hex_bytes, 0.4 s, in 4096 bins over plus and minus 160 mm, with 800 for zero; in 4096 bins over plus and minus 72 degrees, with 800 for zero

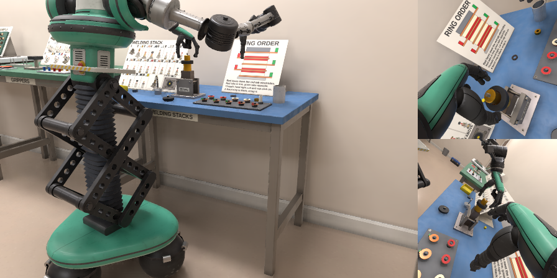R 99 69 1505, -34 90 26, -72 -43 55, 96, tips 15 -12 123, 21 106 124, 4 106 125, -13 107 122, -28 104 102. L -104 98 1671, 1 100 1, -92 2 -39, 69, tips 15 -5 124, 24 -89 126, 6 -89 125, -10 -41 66, -21 -39 60. Base. Camera 1049, 0 30 95, 100 1 0

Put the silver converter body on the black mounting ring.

800800800800800800000800800800800800800800800800800800800800800800549A7A7907F47F662B44D800800800800800800800800800800800800800800800800800800
